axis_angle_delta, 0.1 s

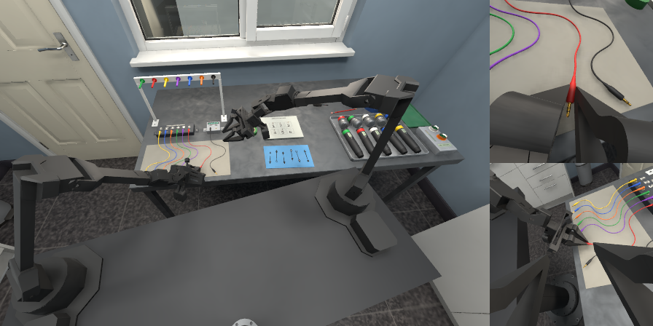R 375 -102 976, 6 80 -60, 98 -16 -12, 50. L 399 35 775, 58 -47 -67, -61 -79 3, 7. Camera -137 -21 1497, 57 -17 -81, -29 -96 0

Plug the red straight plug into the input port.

right position: 0.6 2.3 -2.1; rotation: -0.34 -0.16 0.93 5.4; gripper: 4.7
left position: 0.0 -0.1 -0.5; rotation: 0.05 0.01 -1.00 4.6; gripper: 0.0
